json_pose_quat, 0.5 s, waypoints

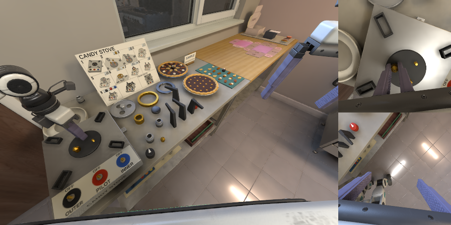R 360 -370 282, 0 0 -100, -34 -94 0, 128. L 404 340 83, 0 0 -100, -43 -90 0, 18. Base. Camera 147 -6 495, 65 -5 -76, -7 -100 0
{"right": {"position": [0.360, -0.370, 0.282], "rotation": [0.001, -0.985, 0.172, -0.001], "gripper": 0.128}, "left": {"position": [0.404, 0.340, 0.083], "rotation": [0.001, -0.975, 0.222, 0.000], "gripper": 0.018}, "base": [0.000, 0.000, 0.000]}

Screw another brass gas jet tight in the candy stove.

{"left": {"rotation": [0.000, -0.964, 0.267, 0.000], "gripper": 0.031}}
